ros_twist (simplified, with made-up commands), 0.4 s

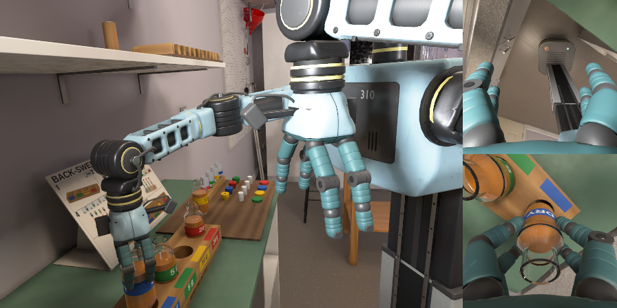R 581 -17 142, 0 0 -100, -24 97 0, 37, tips 19 -26 130, 19 26 131, -19 27 131, -19 -26 131. L 331 202 330, 0 0 -100, 0 -100 0, 112, tips 19 66 131, 19 -66 131, -19 -66 131, -19 66 131. Base. Camera 517 514 485, -24 -94 -25, -96 26 -6

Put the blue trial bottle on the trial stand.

right_twist: {linear: {x: -0.002, y: 0.001, z: -0.024}, angular: {x: 0.00, y: 0.00, z: 0.00}}
right_gripper: {position: 0.022}
right_thumb: {thumb_x: 0.000, thumb_y: 0.000, thumb_z: 0.000}
right_index: {index_x: 0.000, index_y: 0.000, index_z: 0.000}
right_middle: {middle_x: 0.000, middle_y: 0.000, middle_z: 0.000}
right_ring: {ring_x: 0.000, ring_y: 0.000, ring_z: 0.000}
left_twist: {linear: {x: 0.000, y: 0.000, z: 0.000}, angular: {x: 0.00, y: 0.00, z: 0.00}}
left_gripper: {position: 0.112}
left_thumb: {thumb_x: 0.000, thumb_y: 0.000, thumb_z: 0.000}
left_index: {index_x: 0.000, index_y: 0.000, index_z: 0.000}
left_middle: {middle_x: 0.000, middle_y: 0.000, middle_z: 0.000}
left_ring: {ring_x: 0.000, ring_y: 0.000, ring_z: 0.000}
cmd_vel: {linear: {x: 0.000, y: 0.000}, angular: {z: 0.000}}
